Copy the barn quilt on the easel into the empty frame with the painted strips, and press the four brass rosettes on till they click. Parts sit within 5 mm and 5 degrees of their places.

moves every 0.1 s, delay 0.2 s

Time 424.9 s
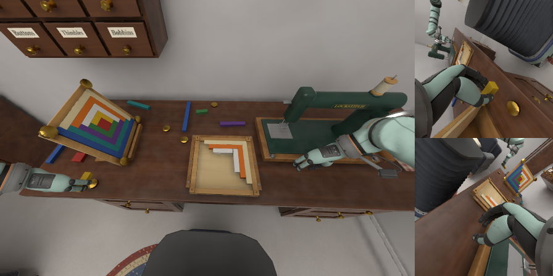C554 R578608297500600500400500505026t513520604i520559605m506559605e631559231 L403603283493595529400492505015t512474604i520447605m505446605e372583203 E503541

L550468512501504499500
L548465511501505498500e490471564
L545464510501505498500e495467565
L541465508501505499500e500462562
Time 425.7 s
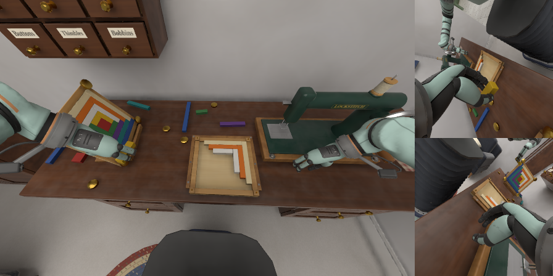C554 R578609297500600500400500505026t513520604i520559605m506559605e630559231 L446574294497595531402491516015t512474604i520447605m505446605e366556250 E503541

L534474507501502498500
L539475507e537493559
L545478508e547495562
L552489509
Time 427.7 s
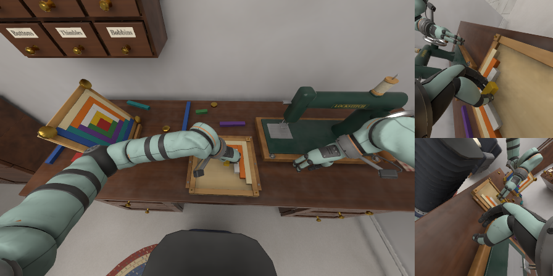C554 R578608296500600500400500505026t513520604i520559605m506559605e630559230 L515615307495595529400493505015t512474604i520447605m505446605e422586290 E503541

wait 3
L497499498
hold
L498499498t502488497
hold
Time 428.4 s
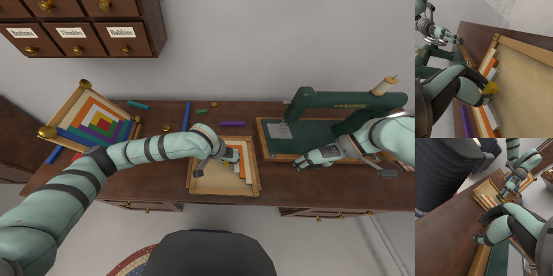C554 R578608296500600500400500505026t513520604i520559605m506559605e630559230 L514616308495595530400493505015t512474604i520447605m505446605e421586290 E503541

hold
L499505499500499501500
L499510499
L499512499
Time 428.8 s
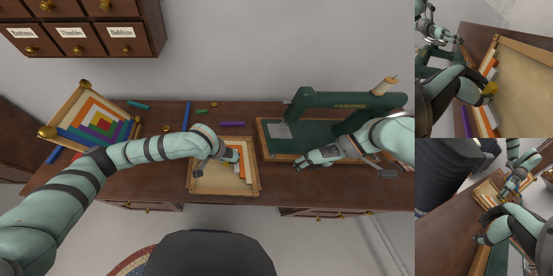C554 R578608296500600500400500505026t513520604i520559605m506559605e630559230 L514616308495595530400493505015t512475604i520448605m505446605e421586290 E503541

L499511499
L499507500
L499504501t502490497i499507497m500504498
L499502501t501497499i500502499m500501499
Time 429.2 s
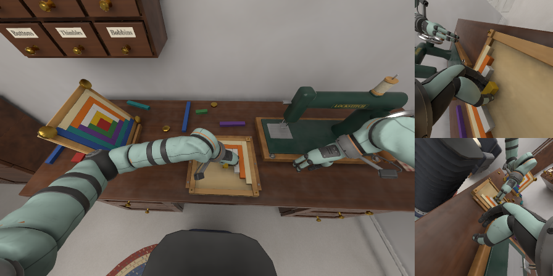C554 R578608296500600500400500505026t513520604i520559605m506559605e630559230 L514621308494595529400492504015t512475604i520448605m505446605e421589288 E503541

Lt500501500i500499500m500499500
Lt500501500i500498500m500498500
Lt500501500i500498500m500497500
Lt500502500i500497500m500496500
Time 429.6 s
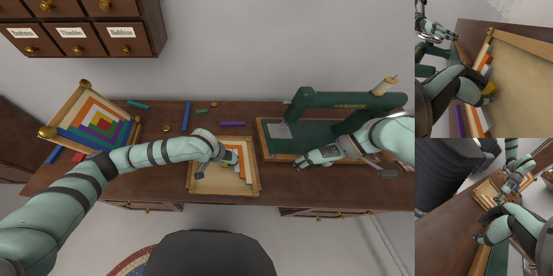C554 R578608296500600500400500505026t513520604i520559605m506559605e630559230 L514622308494595530400492504017t512477604i520447605m505446605e421589288 E503541

Lt500503500i500497500m500495501
Lm500494501
Lt500501500
Lm500493501
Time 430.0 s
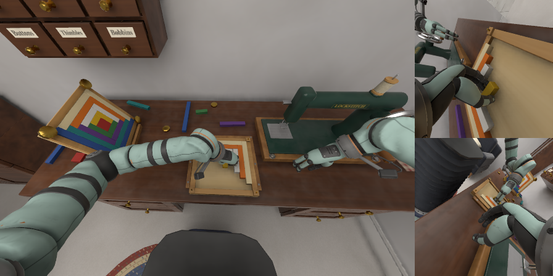C554 R578608296500600500400500505026t513520604i520559605m506559605e630559230 L514622308494595530400492504022t512479604i520444605m505445604e421589288 E503541

L500500499500500497500m500493502
L498498501499500483500
L495495503498500469500m499492502
L492495504499500468500i500499500m500499500e474526465
L493496505500500474500m501503499
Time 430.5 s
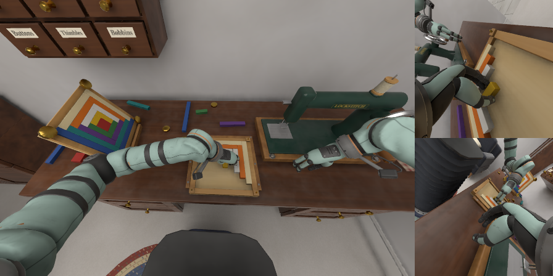C554 R578608296500600500400500505026t513520604i520559605m506559605e630559230 L514621309505596529400504504025t512479604i520443605m505440606e417592284 E503541

L501498503500499484500
L508499501
L511499499500500499500
L511499498
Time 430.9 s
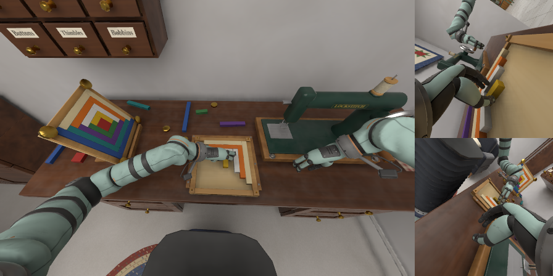C554 R578608297500600500400500505026t513520604i520559605m506559605e631559231 L514619311540588527409540503026t512479604i520442605m505440605e408601272 E503541

L508500498
L504500498
L500498499
L497497499
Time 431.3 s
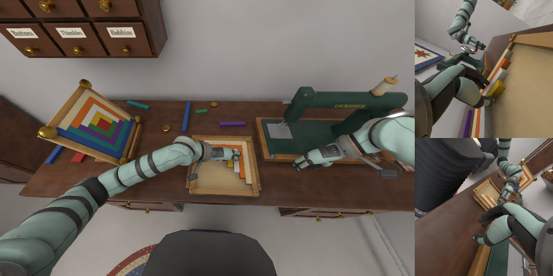C554 R578608296500600500400500505026t513520604i520559605m506559605e630559230 L519619311540587527409541503025t512479604i520442605m505441605e412602273 E503541

hold
hold
hold
L498493498
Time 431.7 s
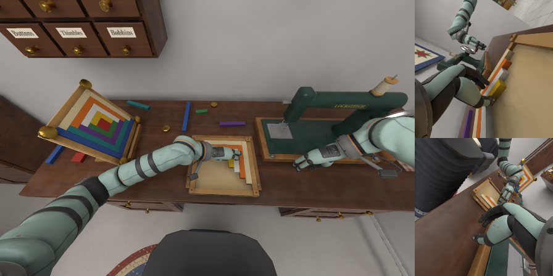C554 R578608296500600500400500505026t513520604i520559605m506559605e630559230 L519619311540587527409541503025t512479604i520442605m505441605e412601273 E503541

L496485498500500501500
L488476496498501503500
L478469492496502505500t500504500i500497500m500497500
L468470489495502508500
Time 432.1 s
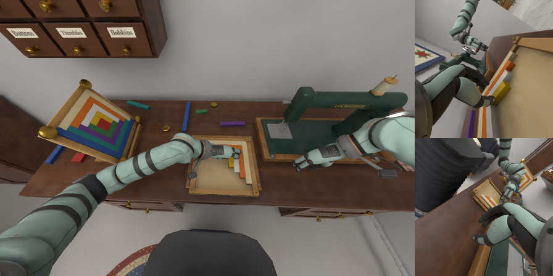C554 R578608296500600500400500505026t513520604i520559605m506559605e630559230 L517614311539588527408540503025t512479604i520442605m505441605e411600274 E503541

L460475487493503511500i500497500
L457477486492503511500e475462511
L458476487492502511500e477462507
L459476487493502512500
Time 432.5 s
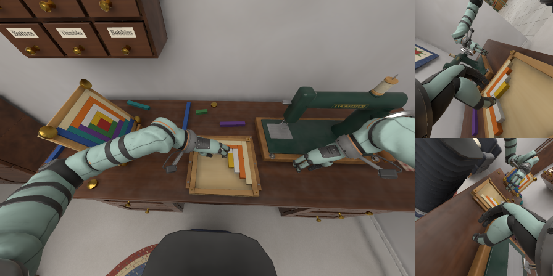C554 R578608296500600500400500505026t513520604i520559605m506559605e630559230 L502602306528594518404527504032t512483604i520439605m506438605e400586280 E503541

L459476488493502512500
L459477489493502511500
L460478490493501510500
L464482491494501508500
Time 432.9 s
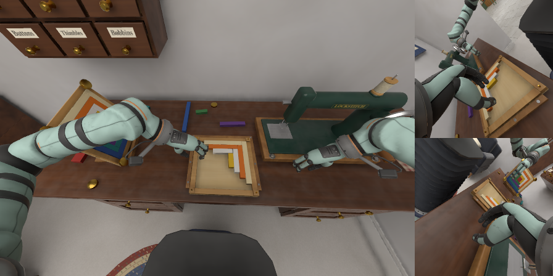C554 R578608297500600500400500505026t513520604i520559605m506559605e630559230 L484592301511599508401511504032t512483604i520439605m506438605e388568280 E503541

L471486492496500506500
L480490494498500503500
L487494496
L493497498
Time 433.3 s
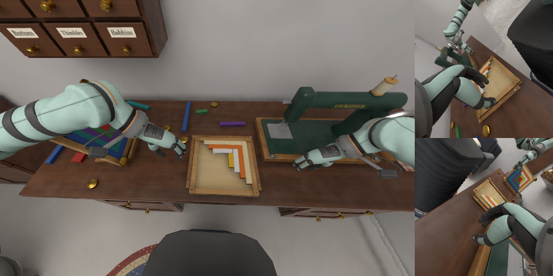C554 R578608297500600500400500505026t513520604i520559605m506559605e630559230 L470585297501600501400501504032t512483604i520439605m505438605e379554274 E503541

hold
hold
hold
B501503500
B503513500
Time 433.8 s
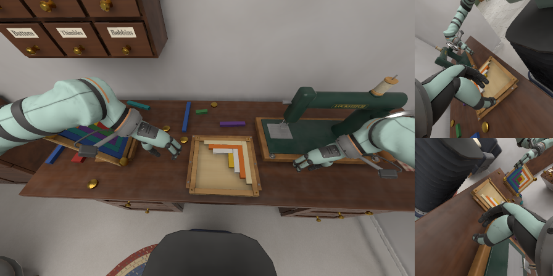C554 R578608297500600500400500505026t513520604i520559605m506559605e630559230 L468584297500600500400500505032t512483604i520439605m505438605e377552272 E503541

L497500499500500500500 B506527500
B509540500
B512549500
B513554501
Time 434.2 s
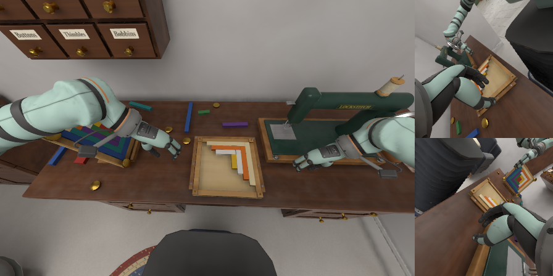C554 R577609296499600500400499505026t513520604i520559605m506559605e629559230 L467584296499600500400499505032t512483604i520439605m505438605e375551271 E503541

B514556502
B513554502
B512548501
B510540501
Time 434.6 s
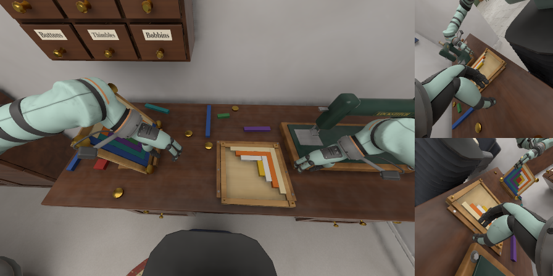C554 R579608295500600500400500504026t513520604i520559605m506559605e633558228 L469584295500600500400500505032t512483604i520439605m505438605e379551271 E503541

B508529501
B504515500
hold
R506502495
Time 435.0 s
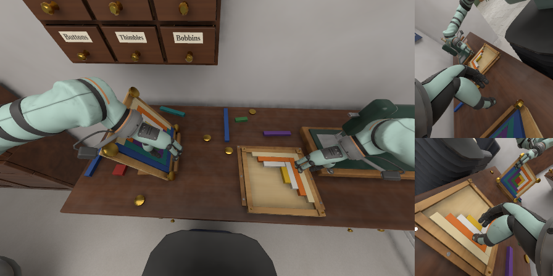C555 R580608295501600500400501504026t513520604i520559605m506559605e634558227 L470584295500600500400500505032t512483604i520439605m505438605e380551270 E503541

hold
hold
hold
hold
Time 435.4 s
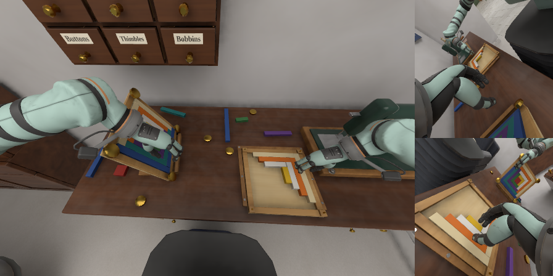C554 R579608295500600500400500504026t513520604i520559605m506559605e631558228 L469584295500600500400500505032t512483604i520439605m505438605e378551271 E503541

hold
hold
R501500497 L495501502
L488499508
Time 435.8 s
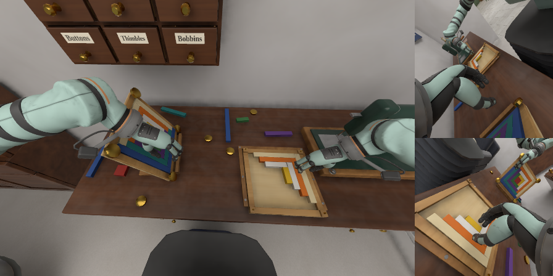C554 R579608295500600500400500504026t513520604i520559605m506559605e632558227 L469584295500600500400500505032t512483604i520439605m505438605e379551271 E503541

L480489517500498500500
L475477524500496500500
L475465526500495500500
L476457526499494500500
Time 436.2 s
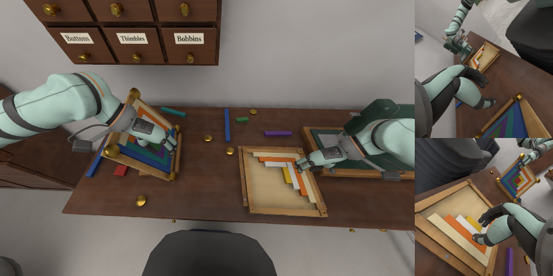C554 R579608295500600500400500504026t513520604i520559605m506559605e632558228 L464582300500600500400500504032t512483604i520439605m505438605e377549268 E503541

L476455526498492500500
L473457525498491499500
L465466525498490499500
L457479525498489499500
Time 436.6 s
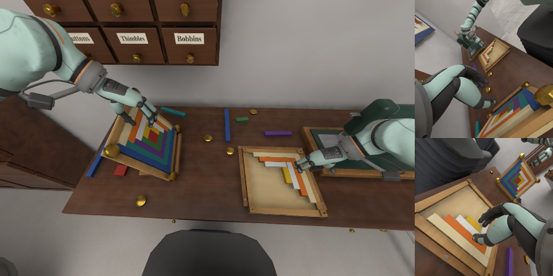C554 R579608295500600500400500504026t513520604i520559605m506559605e632558228 L454564312500600498400500494032t512483604i520439605m505438605e376540266 E503541

R500500497 L452498523498489499500
L449516519499489499500
L451530516500489500500
L455538514500490501500
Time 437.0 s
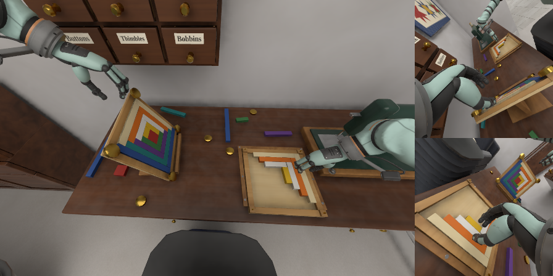C554 R579608295500600500400500504026t513520604i520559605m506559605e632558227 L436554324503600494402502478032t512483604i520439605m505438605e374535262 E503541

L459543513500491501500
L462546513501491501500
L465548515501491502500
L468549516502491502500
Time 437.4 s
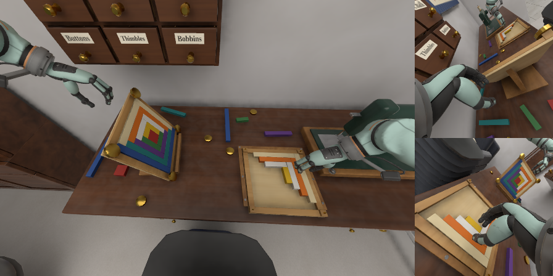C554 R579608295500600500400500504026t513520604i520559605m506559605e632558228 L416569331505600494407502464032t512483604i520439605m505438605e370538256 E503541

L473551518502492502500
L476551519502492502500
L480551520502492503500
L483549520502493503500e520533528
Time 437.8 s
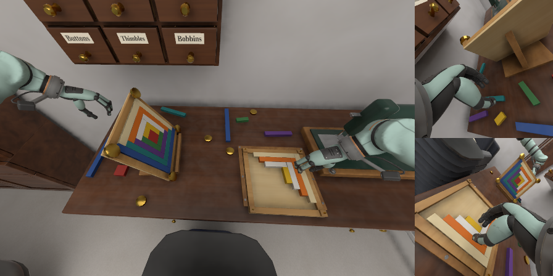C554 R579608295500600500400500504026t513520604i520559605m506559605e633558228 L402589340504600496412502452032t512483604i520439605m505438605e370548257 E503541

L488543516502494503500e520528527
L493535511502495502500e519524524
L497524506502497502500
L499515502
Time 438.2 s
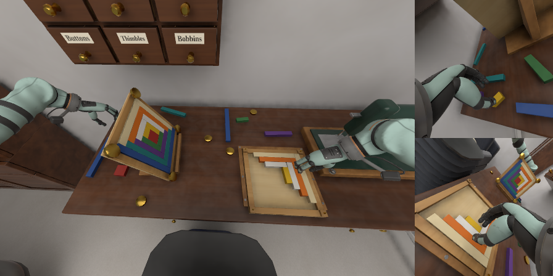C554 R579608295500600500400500504026t513520604i520559605m506559605e633558227 L394609349501600498418500443032t512483604i520439605m505438605e375558263 E503541

hold
L501502497
hold
hold
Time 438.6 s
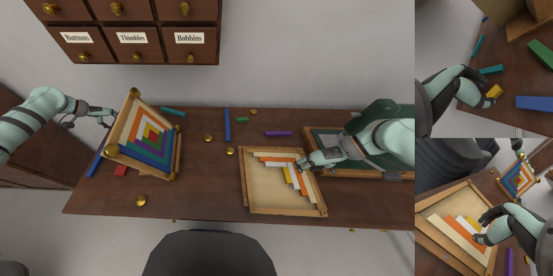C555 R579608295500600500400500504026t513520604i520559605m506559605e633558227 L392617352500600500419500441032t512483604i520439605m505438605e376562265 E503541

L500500498
hold
L501502498500499500500
L502505499500497499500
L502509500501497499500
L502512499501498500500
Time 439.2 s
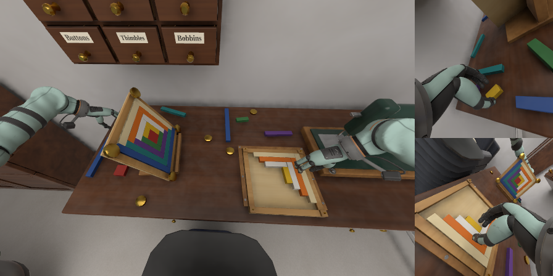C555 R579608295500600500400500504026t513520604i520559605m506559605e632558227 L393617352500600500420500440032t512483604i520439605m505438605e377563265 E503541

L501511498
L501507498500499500500
L501504498t500494500i500505500m500505500
Lt500489500i500510500m500511500
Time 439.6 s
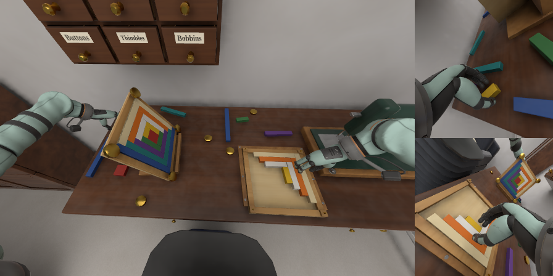C555 R579608295500600500400500504026t513520604i520559605m506559605e632558227 L393622352500600500421500438032t512483604i520439605m505438605e377565265 E503541

L500500497t501495500i500501500m500502500
Lt500499500i500501500m500501500
Lt500501500i500504500m500504500
Lt500496499i499504500m500504499
